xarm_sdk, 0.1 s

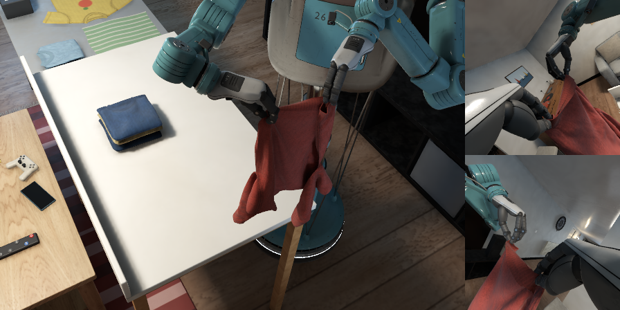R 555 -107 491, -18 47 -86, 21 88 43, 0, tips 12 44 122, 22 52 124, 3 55 124. L 459 17 488, 41 -9 -91, -89 18 -42, 0, tips 15 -44 122, 22 -54 125, 5 -55 125. Base. Camera 1245 -14 1171, -63 -15 -76, -26 97 3
right.set_servo_cartesian([555.3, -106.7, 491.0, 153.3, -15.0, 173.8])
right.set_gripper_position(0)
right.move_thumb(12.4, 44.4, 122.0)
right.move_index(22.0, 52.2, 124.2)
right.move_middle(3.5, 55.5, 124.3)
left.set_servo_cartesian([459.1, 17.3, 487.9, -155.4, -0.1, -101.6])
left.set_gripper_position(0)
left.move_thumb(15.1, -43.8, 122.3)
left.move_index(22.3, -54.3, 125.3)
left.move_middle(5.0, -54.6, 125.0)
base.move(0.0, 0.0, 0.0)

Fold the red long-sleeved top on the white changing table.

right.set_servo_cartesian([568.3, -115.6, 480.3, 152.9, -12.8, 170.8])
right.move_thumb(20.4, 75.5, 104.4)
right.move_index(19.6, 30.5, 112.3)
right.move_middle(4.8, 43.1, 118.1)
left.set_servo_cartesian([469.4, 5.2, 475.2, -155.3, -0.1, -102.3])
left.move_thumb(20.0, -75.5, 104.1)
left.move_index(18.8, -29.5, 112.1)
left.move_middle(5.1, -42.2, 118.5)
base.move(0.1, 0.0, 0.0)
